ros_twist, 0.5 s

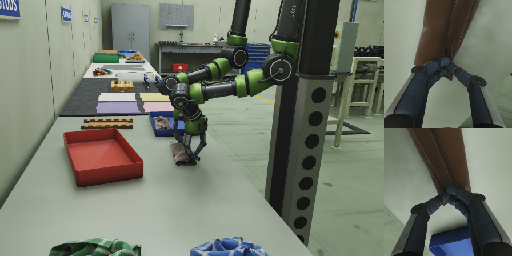R 367 -89 857, 4 2 -100, 96 -27 3, 0, tips 0 -4 146, 12 5 147, -12 2 146. L 356 88 856, 4 -2 -100, -97 -25 -4, 0, tips 0 7 147, 12 -4 147, -12 -5 147. Base. Camera 637 1257 1316, -22 -93 -29, -98 21 4

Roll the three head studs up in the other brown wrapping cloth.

right_twist: {linear: {x: -0.045, y: 0.002, z: -0.001}, angular: {x: 0.00, y: 0.00, z: 0.00}}
right_gripper: {position: 0.000}
right_thumb: {thumb_x: 0.000, thumb_y: 0.000, thumb_z: 0.000}
right_index: {index_x: 0.000, index_y: 0.000, index_z: 0.000}
right_middle: {middle_x: 0.000, middle_y: 0.000, middle_z: 0.000}
left_twist: {linear: {x: -0.030, y: 0.003, z: -0.002}, angular: {x: 0.00, y: 0.00, z: 0.00}}
left_gripper: {position: 0.000}
left_thumb: {thumb_x: 0.000, thumb_y: 0.000, thumb_z: 0.000}
left_index: {index_x: 0.000, index_y: 0.000, index_z: 0.000}
left_middle: {middle_x: 0.000, middle_y: 0.000, middle_z: 0.000}
cmd_vel: {linear: {x: 0.000, y: 0.000}, angular: {z: 0.000}}
